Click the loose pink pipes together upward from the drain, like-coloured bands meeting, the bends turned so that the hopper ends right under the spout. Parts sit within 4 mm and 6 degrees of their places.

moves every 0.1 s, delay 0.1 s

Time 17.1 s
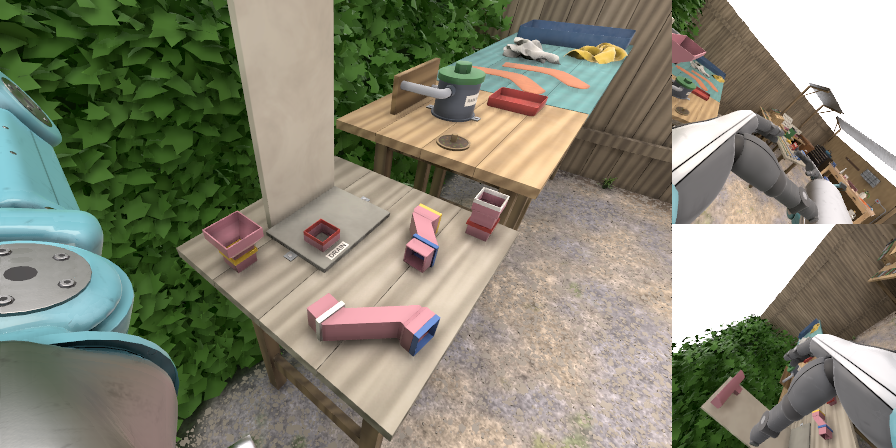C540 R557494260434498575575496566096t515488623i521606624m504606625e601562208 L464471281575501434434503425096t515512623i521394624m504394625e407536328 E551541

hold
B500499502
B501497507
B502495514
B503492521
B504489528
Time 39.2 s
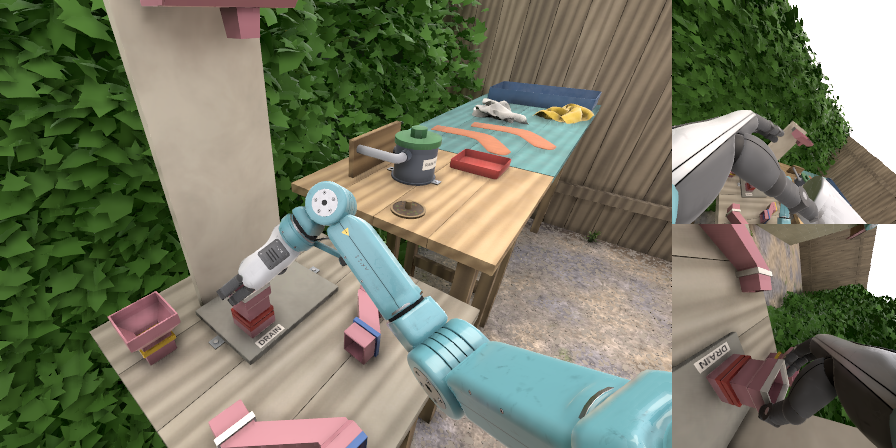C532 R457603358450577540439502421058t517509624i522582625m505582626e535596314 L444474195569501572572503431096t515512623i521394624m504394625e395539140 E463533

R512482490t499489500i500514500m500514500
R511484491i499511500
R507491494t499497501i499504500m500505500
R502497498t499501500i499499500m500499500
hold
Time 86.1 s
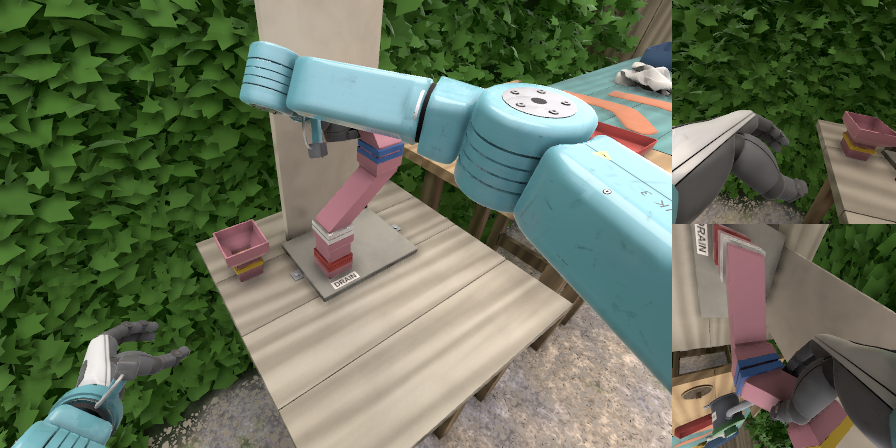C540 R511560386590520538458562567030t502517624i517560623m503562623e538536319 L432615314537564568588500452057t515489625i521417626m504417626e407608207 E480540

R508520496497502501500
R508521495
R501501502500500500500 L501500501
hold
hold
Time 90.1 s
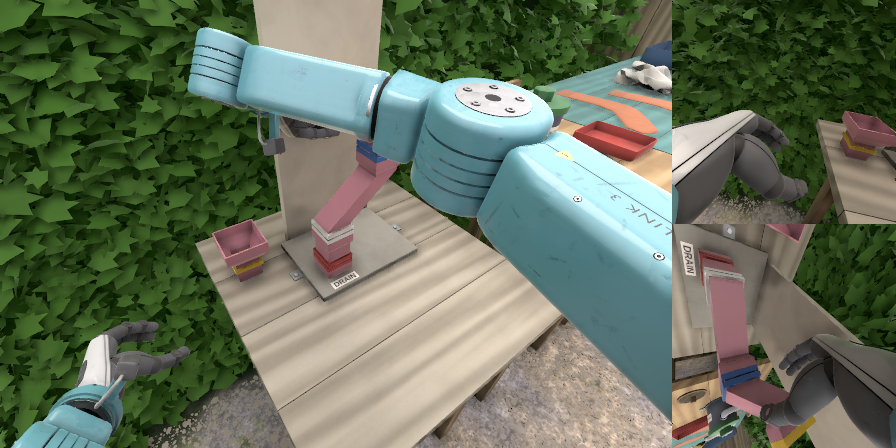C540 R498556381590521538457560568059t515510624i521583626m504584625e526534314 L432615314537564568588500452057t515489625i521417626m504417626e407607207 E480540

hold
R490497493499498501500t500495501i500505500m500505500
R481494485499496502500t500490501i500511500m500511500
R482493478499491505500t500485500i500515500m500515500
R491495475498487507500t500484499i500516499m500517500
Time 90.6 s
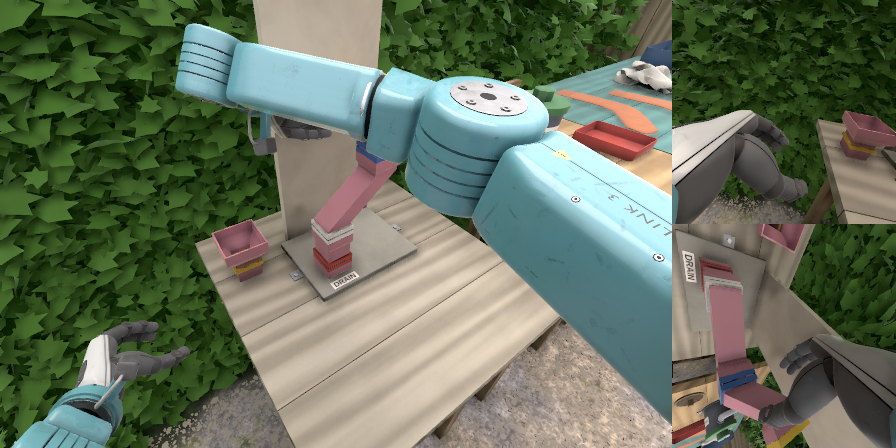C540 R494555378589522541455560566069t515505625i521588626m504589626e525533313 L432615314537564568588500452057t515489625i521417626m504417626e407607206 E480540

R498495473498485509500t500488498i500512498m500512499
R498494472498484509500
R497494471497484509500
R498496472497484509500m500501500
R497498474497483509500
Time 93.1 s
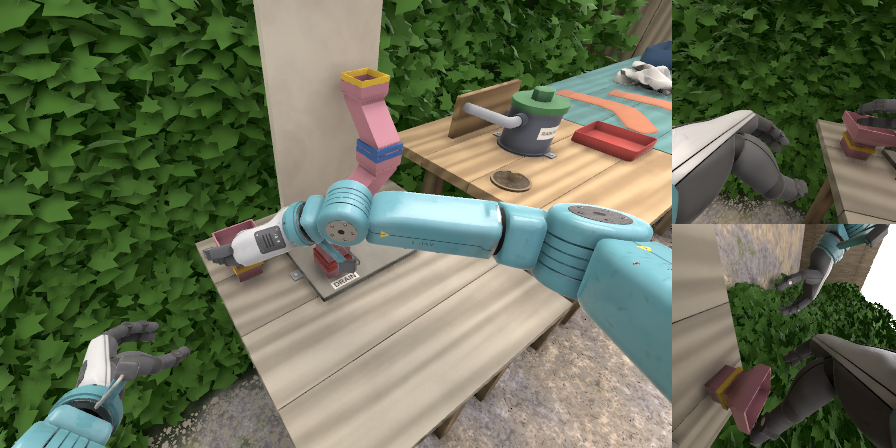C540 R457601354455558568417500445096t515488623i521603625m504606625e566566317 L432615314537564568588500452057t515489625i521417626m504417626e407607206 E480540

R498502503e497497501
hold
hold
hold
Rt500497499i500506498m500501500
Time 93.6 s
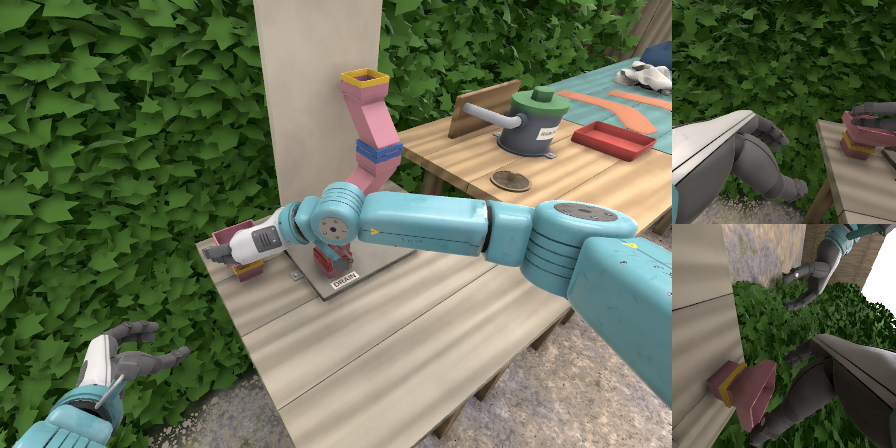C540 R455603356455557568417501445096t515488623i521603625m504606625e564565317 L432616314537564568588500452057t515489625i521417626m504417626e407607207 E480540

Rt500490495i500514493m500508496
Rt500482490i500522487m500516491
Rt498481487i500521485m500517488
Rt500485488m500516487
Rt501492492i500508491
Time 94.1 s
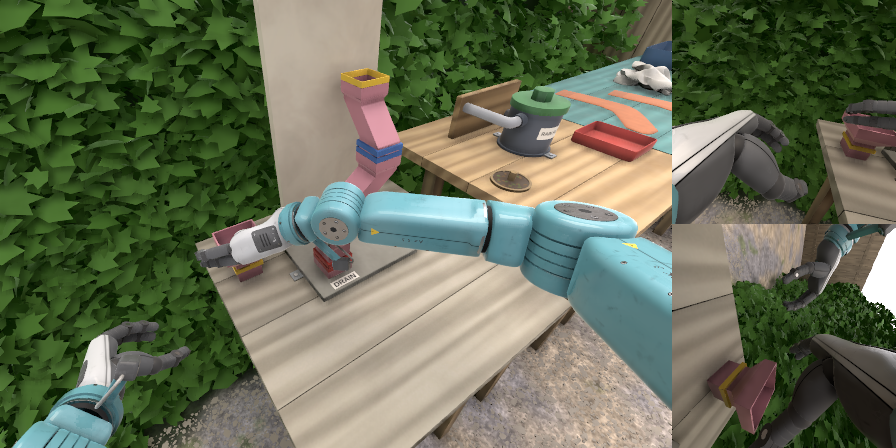C540 R455603356455557568417501445096t514469612i521625614m504623615e564565317 L432615314537564568588500452057t515489625i521417626m504417626e407607207 E480540

Rt501497496i500503495
Ri500501498
R500501501t500502502i500496503m500498502
R496505506500500501500t500504504i500495504m500495504
R492510511t500504504i500496504m500495504
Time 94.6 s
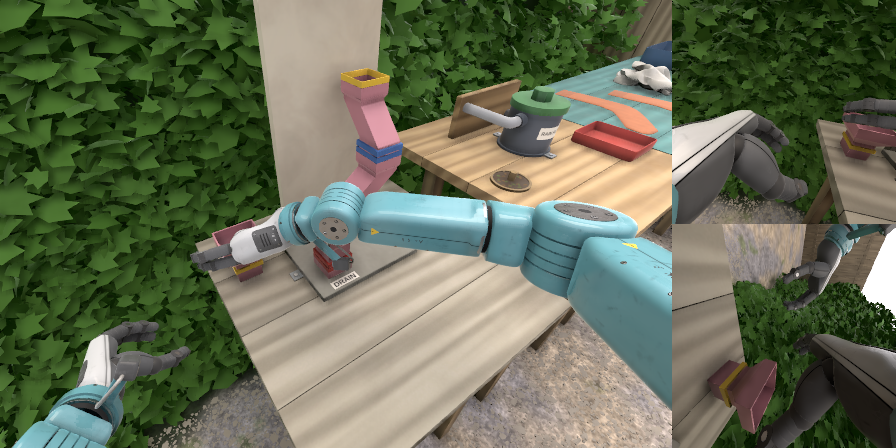C540 R455603357455557568417501445096t515465607i521628609m504629609e564565317 L432615314537564568588500452057t515489625i521417626m504417626e407607207 E480540

R489513515t500504504i500496504m500495504
R489514518t500503503i500496504m500496504
R490513516t500503503i500494505m500496504
R492510512t500503502i500493505m500495504
R496506506t500503502i500493505m500495504
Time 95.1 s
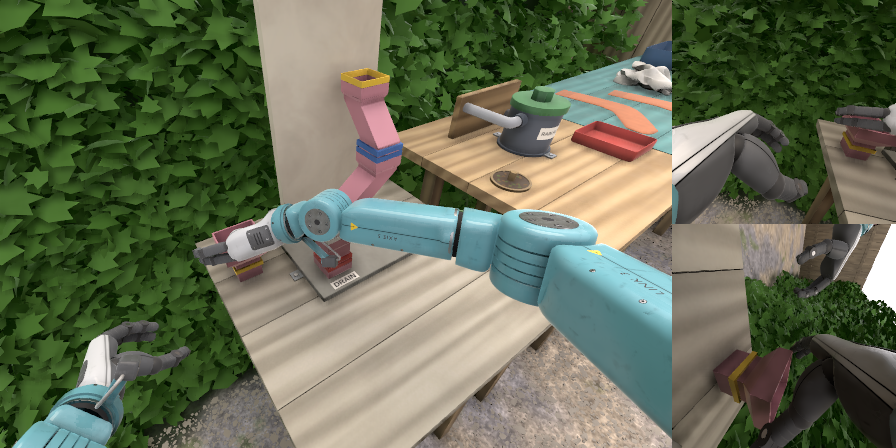C540 R450610365455557568417500445096t515471614i521619616m504621617e554569316 L432615314537564568588500452057t515489625i521417626m504417626e407607207 E480540

Rt500503501i500493504m500495503
R500500501t500503502i500493504m500495504
Rt500503502i500493504m500495503
Rt500504502i500495503m500495503
Rt500505503i500494503m500494503
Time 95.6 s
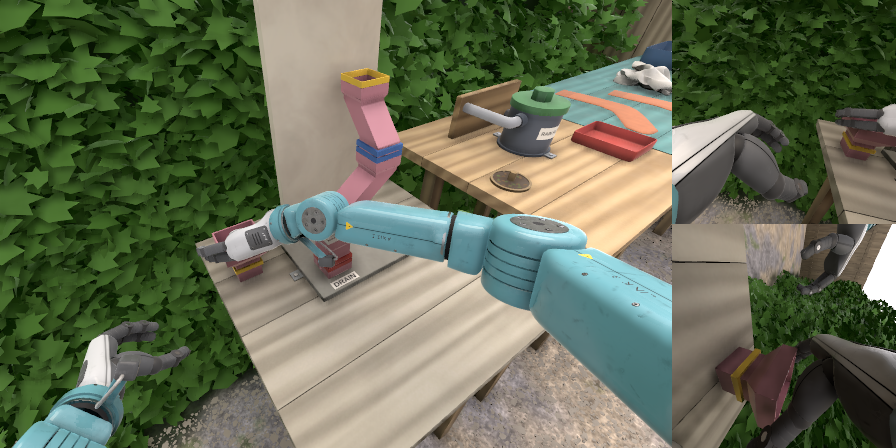C540 R449611366455557568417500445096t515477617i521609623m504613622e553569316 L432615314537564568588500452057t515489625i521417626m504417626e407607207 E480540

Rt500505503i500494503m500495503
Rm500495502
Rt500503501i500496501m500495501
Rt500506503i500495501m500495501
Ri500494500
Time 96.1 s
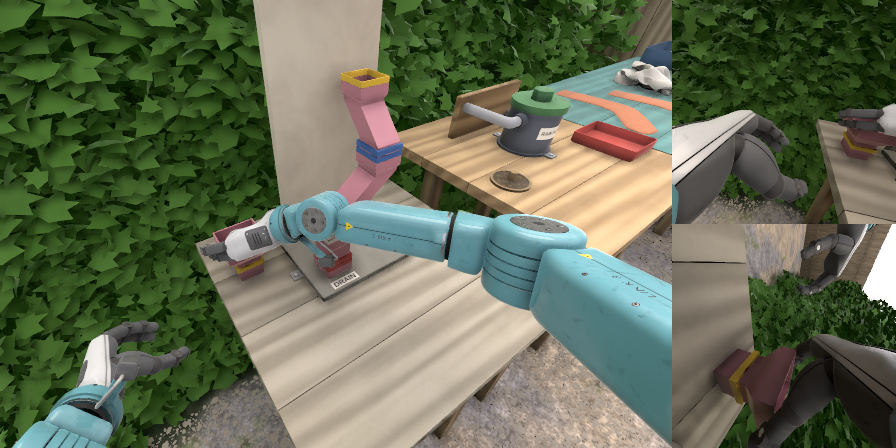C540 R449611366455557568417500445096t515482620i521602625m504605625e553569316 L432615314537564568588500452057t515489625i521417626m504417626e407607207 E480540

Ri500495500m500494500
Rt500504502i500496500
Rt500504502i500495500m500495500
Rt500502501m500495500
Rt500499500i500501500m500495500
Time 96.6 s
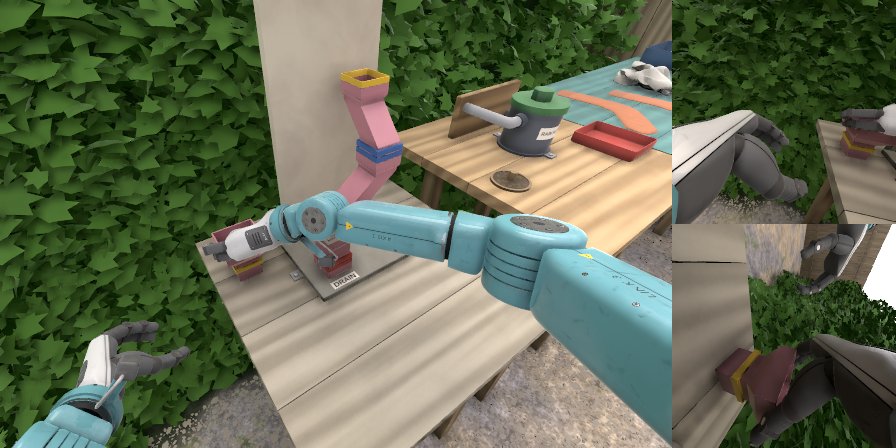C540 R449611366455557568417500445094t515488623i521594625m504598625e553569316 L432615314537564568588500452057t515489625i521417626m504417626e407607207 E480540

Rm500495500
Rm500495500
Rt501519504i500487501m500495500
Rt501542504i500473499m500489499
Rt503560498i499463496m500482498
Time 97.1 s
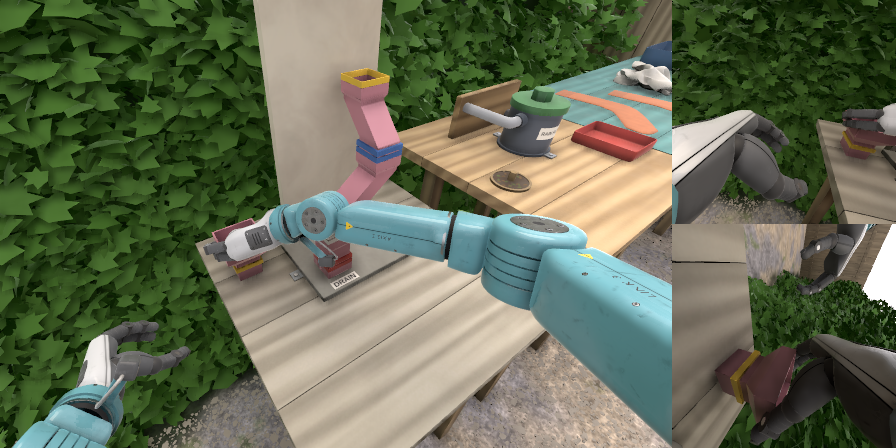C540 R449611366455557568417500445086t515492624i521592626m504593625e553569316 L432615314537564568588500452057t515489625i521417626m504417626e407607207 E480540

Ri499463495m500480497
R500501500t503553495i499458492m500475496
hold
Rm501475496
R500501500500500501500
hold
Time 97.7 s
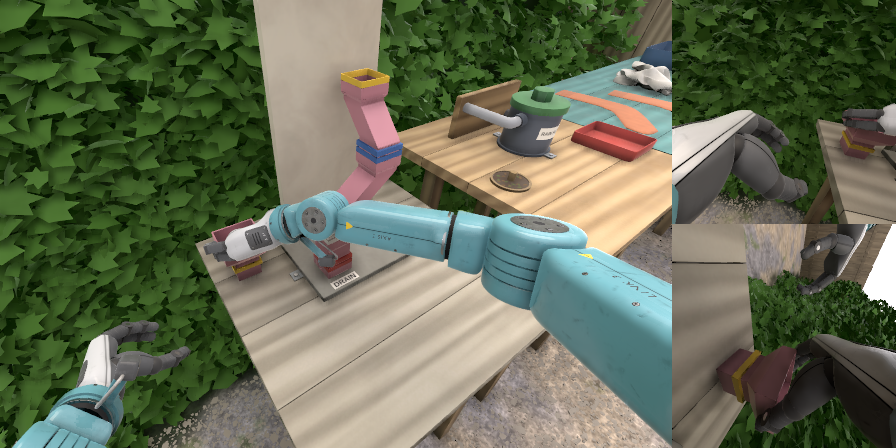C540 R449611366455557568417500445078t515499625i520592625m503593625e553569316 L432615314537564568588500452057t515489625i521417626m504417626e407607207 E480540

hold
R500491500
R501480500
R503468499500501500500 L500500500
R506462496498502500500t501551495e513474508
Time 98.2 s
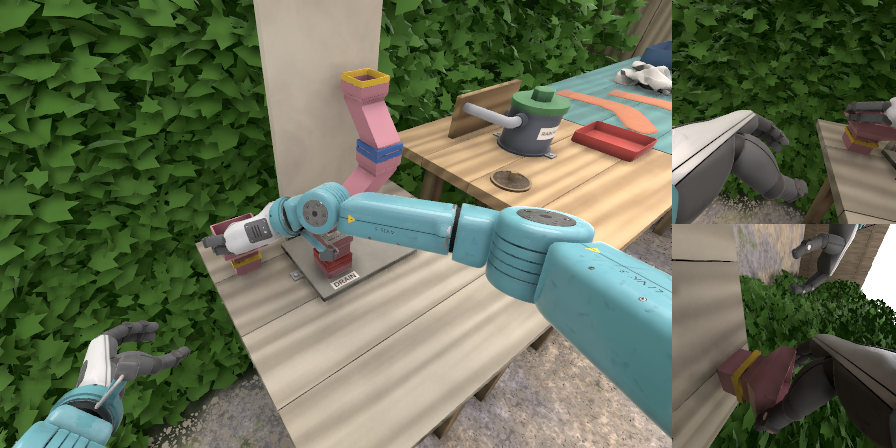C540 R450603365455557569416500445078t515499625i520592625m504593625e555565318 L432615314537564568588500452057t515489625i521417626m504417626e407607206 E480540

R512456493497503501500
R517454490496504501500
R519452489496505501500
R519451489496505502500
R519452490495505502500
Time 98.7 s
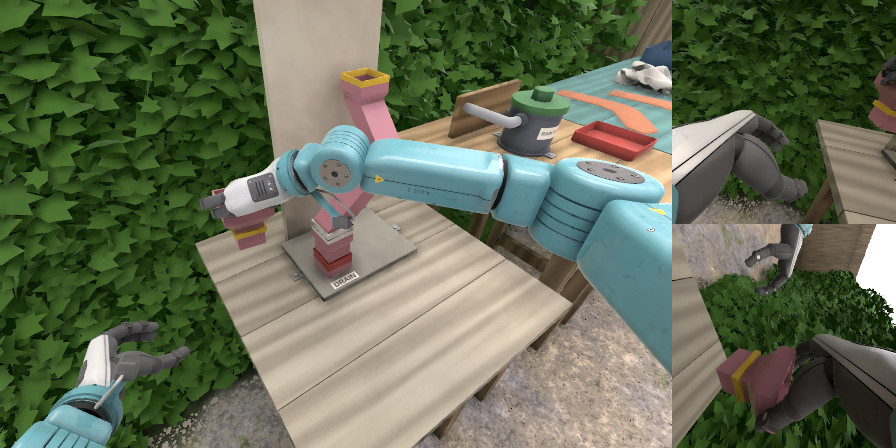C540 R457581361459560568413496451078t515499625i520592625m504593625e564554320 L432615314537564568588500452057t515489625i521417626m504417626e407607206 E480540

R520452490495505501500e520475498
R520452490496505501500e517473498
R520452490496505501500
R520453493496505501500
R521452495496504501500t500550495
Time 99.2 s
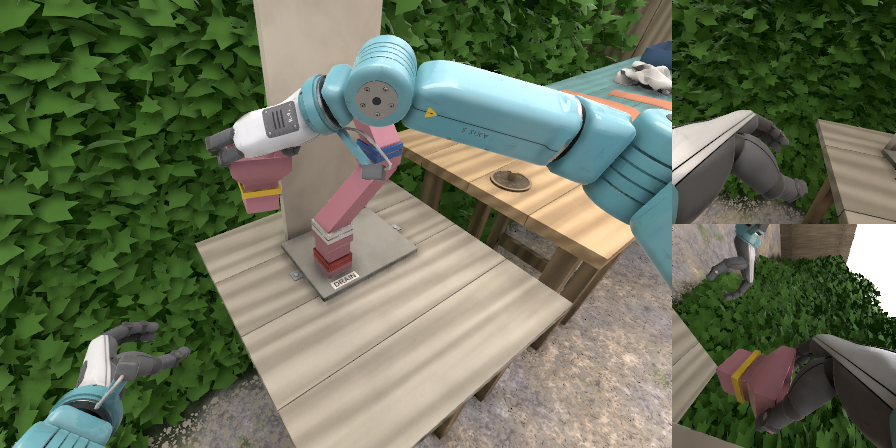C540 R468556356463565567409490460078t515499625i520592625m504593625e574542319 L432615314537564568588500452057t515489625i521417626m504417626e407607206 E480540

R524452498497503501500
R525453502498502500500
R527456508
R528459514500499500500
R530463521502497500500
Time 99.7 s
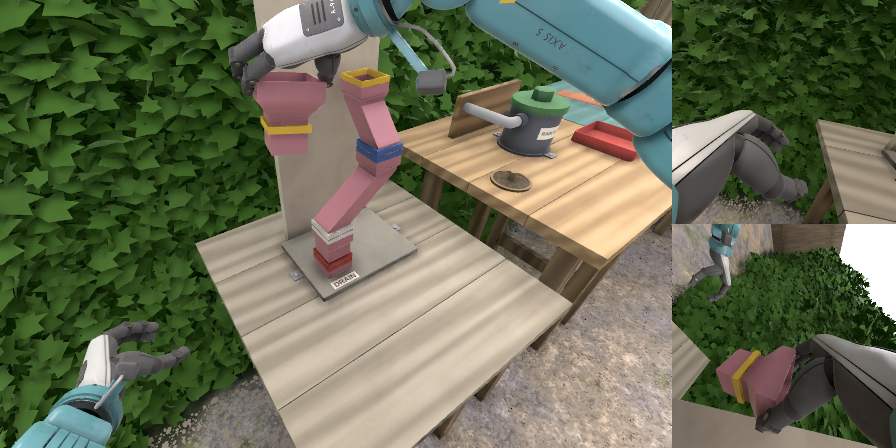C540 R482532358466567566407488464078t514500625i520592625m504593625e580532317 L432615314537564568588500452057t515489625i521417626m504417626e407607206 E480540

R531468527503495499500
R531475533505493498500
R530481538506492498500
R529484541507491498500
R528485540507491498500
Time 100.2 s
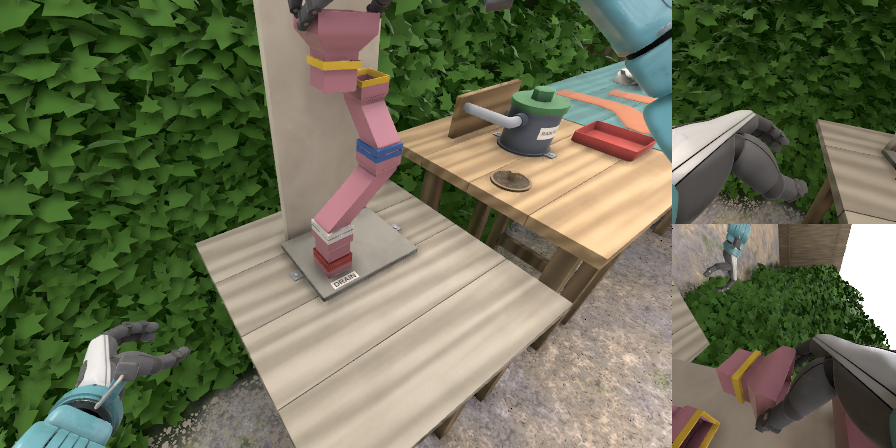C540 R498517375459563566412493453078t514500625i520592625m504593625e579528316 L432615314537564568588500452057t515489625i521417626m504417626e407607206 E480540

R525488536506493498500
R521491530505494498500
R515500521504496498500
R508509512
R504511506501500499500t500549496i500457492
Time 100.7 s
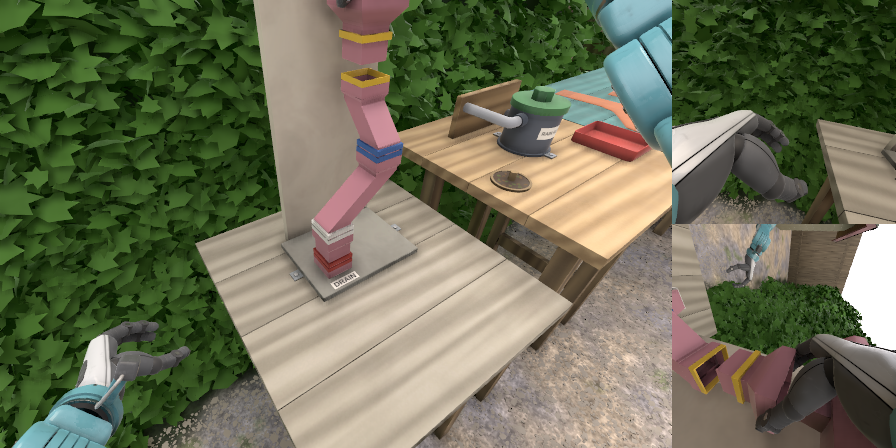C540 R508513390452558566419499441078t514500625i520592625m504593625e566519317 L432615314537564568588500452057t515489625i521417626m504417626e407607207 E480540

hold
hold
hold
R500504501499501500500
R500508501499502500500
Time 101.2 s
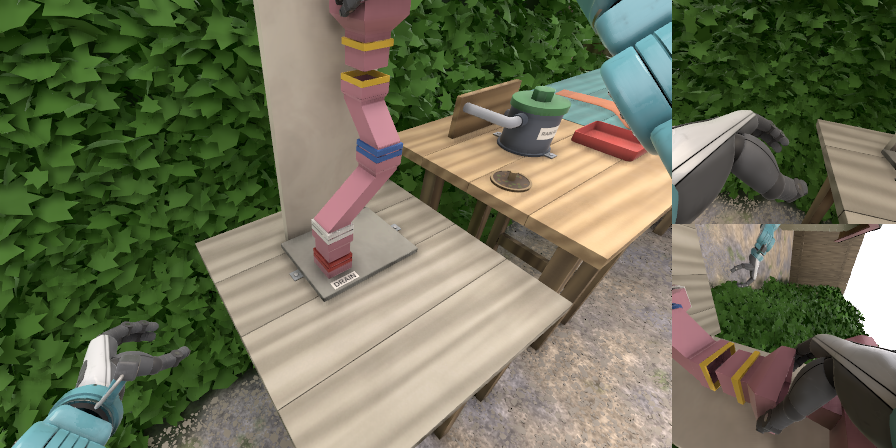C540 R508516391452558566419500442078t513499625i520592625m504593625e566520317 L432615314537564568588500452057t515489625i521417626m504417626e407607206 E480540

R500510501
R500510500
R500511499
R500513500
R500515501
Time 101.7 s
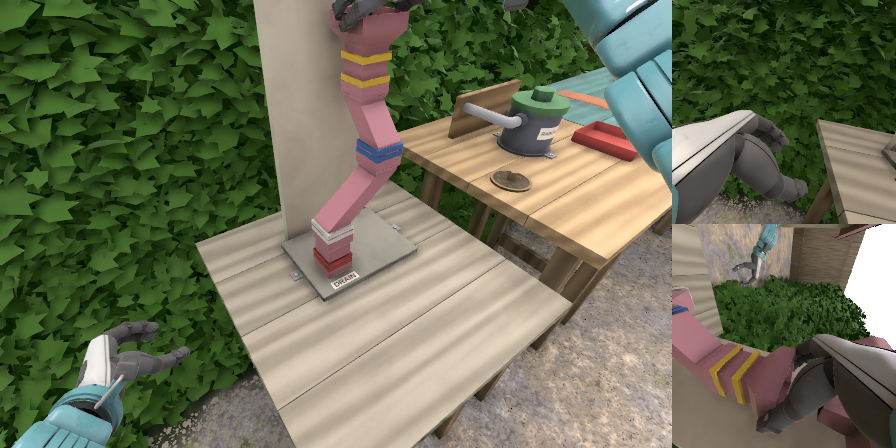C540 R508521391453559566418499443078t513499625i520592625m504593625e570524318 L432615314537564568588500452057t515489625i521417626m504417626e407607207 E480540

R500515501499500499500t503549496
R500514503498500499500
R500514504497500498500
R499516505497501497500
R499519506497501497500
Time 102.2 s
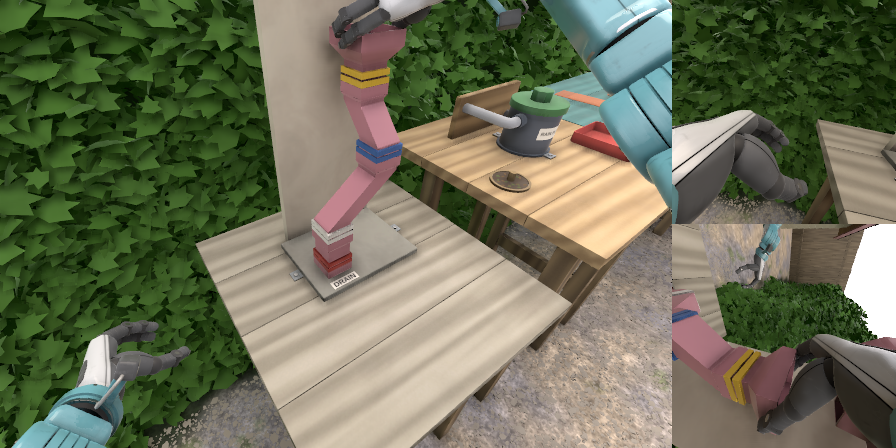C540 R508526391454560565418499443078t511499625i519592625m503593625e571528319 L432615314537564568588500452057t515489625i521417626m504417626e407608207 E480540

R499521507497500497500t507554495i501460494m502478497
R499521507497500497500
R499521508
R499520507
R499514506500500498500
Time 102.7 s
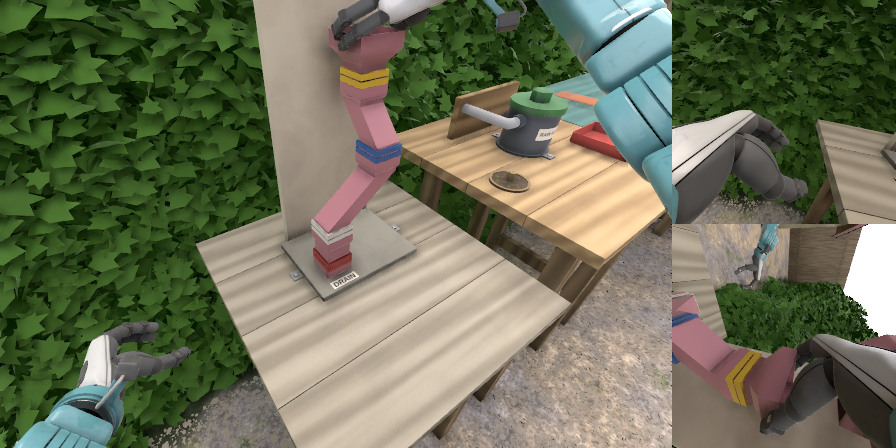C539 R508527392454562564418497443078t508500625i518593625m502594625e569528320 L432615315537564568588500452057t515489625i521417626m504417626e407608207 E480540

R499508504502499499500
R499500502503499499500
R500493501503500500500
R500493500502500500500
Rt502553494
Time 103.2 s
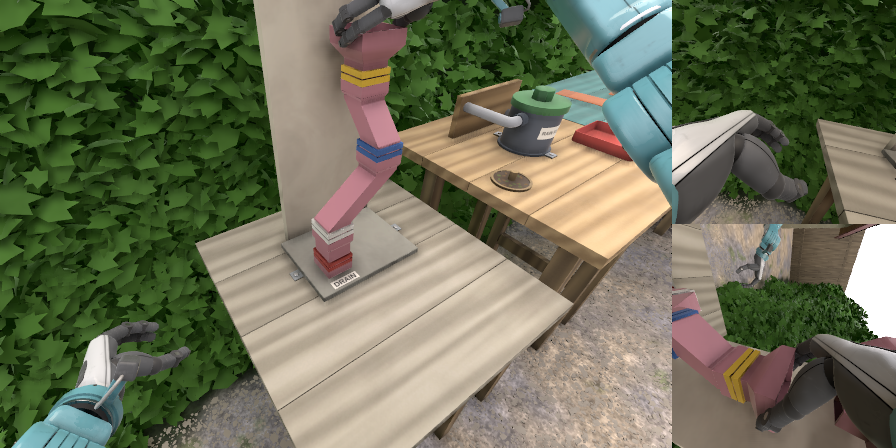C540 R508525391454560565418499443078t515500626i521593625m505594625e571527318 L432615314537564568588500452057t515489625i521417626m504417626e407607206 E480540

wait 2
R500497500t499541498i499468497m500482498
R500499500t499514501i500489501m500494500
R500500500t500499500i500501500m500501500
Rt500499500i500501500m500501500
Rt500499500i500501500m500501500
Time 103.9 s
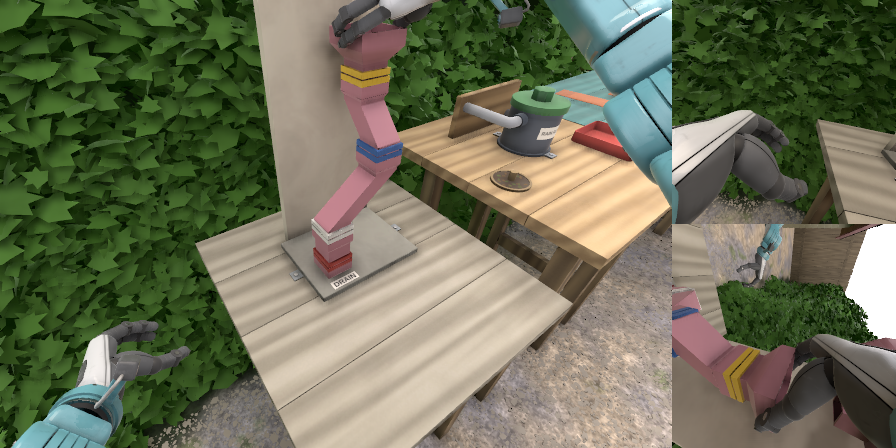C540 R508525391454559566418500443083t515497625i522596625m505596625e571528318 L432615314537564568588500452057t515489625i521417626m504417626e407607207 E480540

R501499499499500499500t500500501i500501500m500502500
R504495495t500496499i500506500m500507500
R507490489t500488495i499513497m499514498
R511485481t500483491i499516494m499515496
R513483474t500488494i500509496m499509497
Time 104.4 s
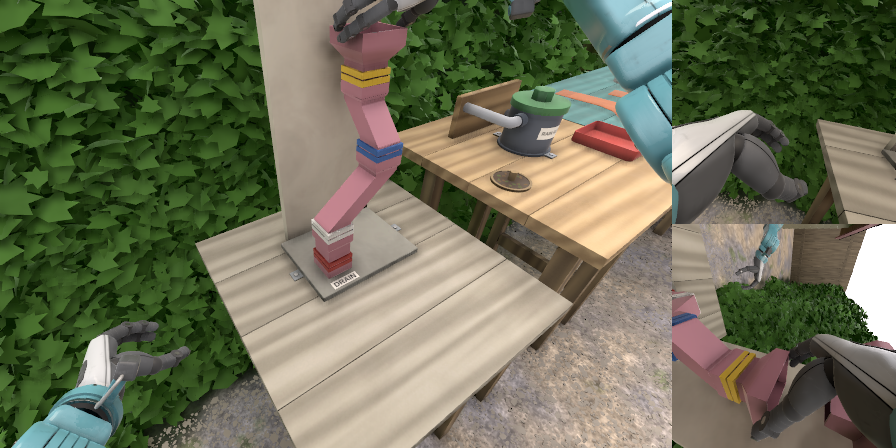C540 R510522388454560566418500443096t515488623i521606623m504607624e573527318 L432615314537564568588500452057t515489625i521417626m504417626e407607206 E480540

R511484463t500497499
R508487455i500499501e537504485
R504491455
R502494459
R500497468
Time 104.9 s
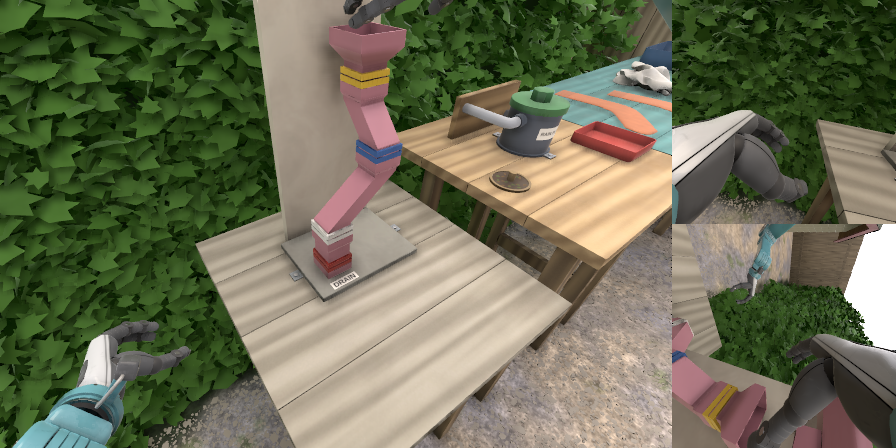C540 R515515366454560566418500443096t515482620i521612621m504613622e592529311 L432616314537564568588500452057t515489625i521417626m504417626e407608207 E480540

R500498476
R500498487
hold
R500500500
hold
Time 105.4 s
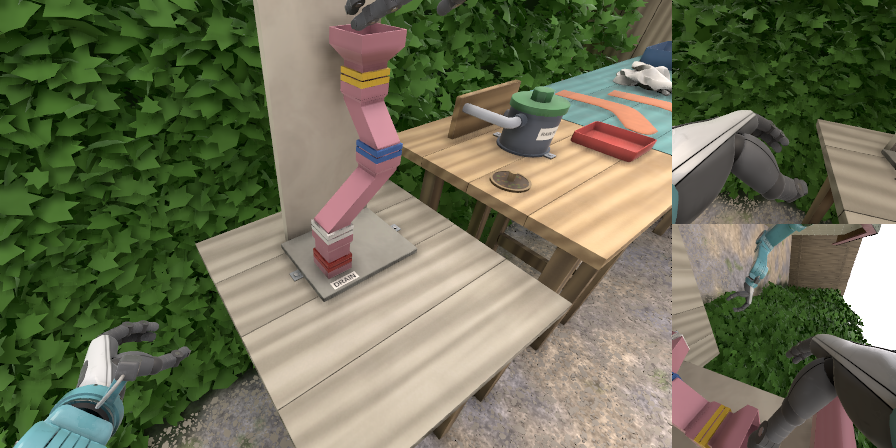C540 R515514359454560566418500443096t515482620i521612621m504613622e596530309 L432616314537564568588500452057t515489625i521417626m504417626e407607206 E480540

hold
hold
hold
hold
hold
